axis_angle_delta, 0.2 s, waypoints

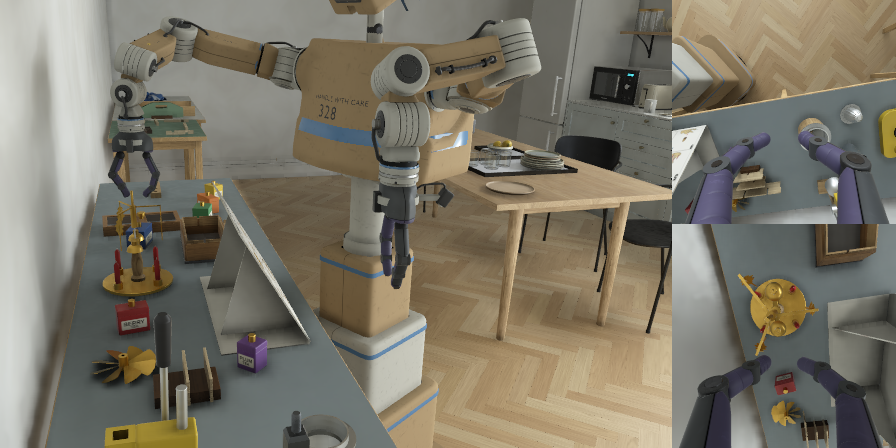R 445 -368 262, 0 0 -100, -77 64 0, 29, tips 0 -23 145, 0 23 146. L 445 406 286, 0 0 -100, 61 79 0, 32, tips 0 25 146, 0 -24 147. Base. Camera 1167 932 653, -71 -64 -31, -68 74 3

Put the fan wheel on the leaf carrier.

right position: 0.1 0.4 -0.1; rotation: 0.00 0.00 1.00 1.1; gripper: 2.8; thumb: 0.0 -0.1 0.1; index: 0.0 0.1 0.1
left position: 0.0 0.0 0.1; gripper: 3.2; thumb: 0.0 0.0 0.0; index: 0.0 0.0 0.0
base: 0.0 0.0 0.0
